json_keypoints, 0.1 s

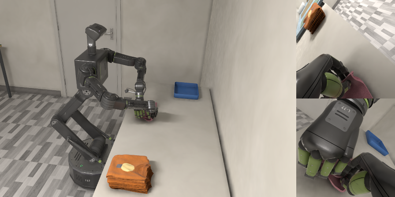R 498 -165 813, -3 16 -99, 5 99 15, 0, tips 16 44 122, 22 57 125, 4 55 124, -12 52 121, -27 54 109. L 413 -158 811, 15 11 -98, 2 99 11, 5, tips 16 -41 122, 21 -62 126, 4 -60 125, -13 -56 122, -28 -57 109. Base. Camera 671 -1756 1827, -10 88 -47, 99 14 4
{"right": {"points": [501.9, -183.2, 931.5, 497.3, -174.5, 811.5, 498.2, -154.7, 814.6], "thumb": [16.1, 43.6, 122.0], "index": [21.7, 56.8, 124.8], "middle": [3.7, 55.2, 124.0], "ring": [-12.2, 52.4, 121.3], "little": [-27.4, 54.0, 109.2]}, "left": {"points": [395.8, -170.3, 929.2, 413.5, -145.2, 812.6, 413.0, -169.8, 809.8], "thumb": [15.6, -41.2, 121.6], "index": [21.1, -61.7, 126.0], "middle": [3.6, -60.1, 124.6], "ring": [-12.9, -56.0, 121.6], "little": [-27.6, -57.1, 109.5]}, "base": [0.0, 0.0, 0.000]}

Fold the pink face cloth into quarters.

{"right": {"points": [502.0, -178.9, 942.9, 497.3, -170.1, 822.9, 498.2, -150.3, 826.0], "thumb": [16.7, 55.2, 117.0], "index": [20.7, 46.6, 121.1], "middle": [4.0, 52.9, 122.7], "ring": [-12.2, 51.9, 121.3], "little": [-27.3, 54.6, 109.2]}, "left": {"points": [395.9, -168.7, 939.2, 413.4, -144.3, 822.6, 413.0, -164.2, 820.1], "thumb": [15.6, -42.5, 122.2], "index": [20.8, -54.2, 124.0], "middle": [4.6, -58.2, 124.6], "ring": [-12.7, -55.8, 121.6], "little": [-27.0, -56.6, 109.5]}, "base": [-0.2, -0.1, 0.000]}
